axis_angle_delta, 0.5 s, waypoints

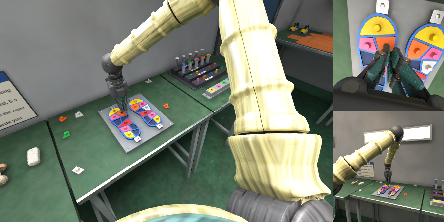R 757 -192 937, 0 0 -100, -4 -100 0, 7. Base. Camera 120 -46 1481, 61 -39 -69, -54 -84 0

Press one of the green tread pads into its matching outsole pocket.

position: -3.2 1.4 -0.7; rotation: 0.53 0.54 0.66 0.6; gripper: 0.0
base: 0.0 0.0 0.0
